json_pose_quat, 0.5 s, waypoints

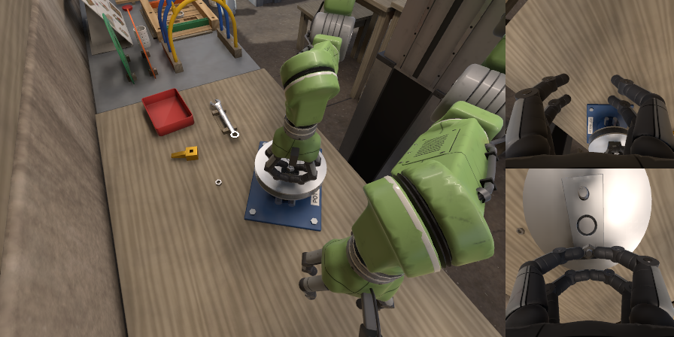R 393 76 934, 0 -1 -100, -75 67 0, 12, tips 19 -15 130, 18 13 131, -18 5 130, -18 -6 130. L 469 317 976, 0 0 -100, 78 -63 0, 62, tips 18 39 147, 18 -39 146, -18 -39 146, -18 39 146. Base. Camera 631 332 1416, -29 -52 -80, -88 48 0
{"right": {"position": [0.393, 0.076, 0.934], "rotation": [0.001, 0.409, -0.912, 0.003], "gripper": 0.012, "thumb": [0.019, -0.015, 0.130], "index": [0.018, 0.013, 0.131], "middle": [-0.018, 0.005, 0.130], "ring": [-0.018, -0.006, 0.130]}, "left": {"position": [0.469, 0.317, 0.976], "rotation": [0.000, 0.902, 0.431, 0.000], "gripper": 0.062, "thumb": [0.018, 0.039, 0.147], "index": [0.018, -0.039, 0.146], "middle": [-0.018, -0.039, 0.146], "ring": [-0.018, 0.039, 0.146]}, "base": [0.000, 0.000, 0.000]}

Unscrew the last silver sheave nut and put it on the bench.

{"right": {"position": [0.375, 0.078, 0.934], "rotation": [0.000, 0.836, -0.549, 0.001], "gripper": 0.000, "thumb": [0.019, -0.009, 0.128], "index": [0.018, 0.004, 0.126], "middle": [-0.018, -0.002, 0.125], "ring": [-0.018, 0.001, 0.125]}, "left": {"index": [0.018, -0.039, 0.147], "middle": [-0.018, -0.039, 0.147], "ring": [-0.018, 0.039, 0.147]}}
